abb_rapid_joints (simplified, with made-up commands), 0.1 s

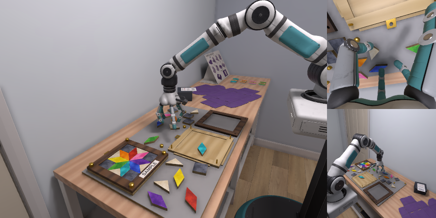R joints -13 48 79 1 53 -4, 678 148 83, -1 1 -100, 96 30 0, 70, tips 0 -43 147, 112 -37 129, 25 35 146, -25 35 147, -112 -36 129. Torso joints 693. Base. Camera 296 937 520, 43 -81 -40, -89 -46 -3
MoveAbsJ [-13.2,48.0,79.1,0.5,53.1,-4.3], v10, fine, tool0;
g_MoveTo 70.5;
Set_thumb [0.0,-43.5,146.6];
Set_index [112.0,-36.5,129.3];
Set_middle [25.3,34.8,146.3];
Set_ring [-25.1,35.2,146.7];
Set_little [-112.4,-36.5,128.9];
Set_torso [693.5];
Set_base [0.0,0.0,0.0];

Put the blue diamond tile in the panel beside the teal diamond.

MoveAbsJ [-9.9,55.9,65.4,0.3,58.4,-11.0], v600, fine, tool0;
Set_thumb [0.0,-43.6,146.6];
Set_index [112.3,-36.7,128.6];
Set_middle [25.5,34.6,146.2];
Set_ring [-25.3,35.2,146.6];
Set_little [-112.2,-36.8,128.9];
Set_base [-0.1,0.0,0.0];
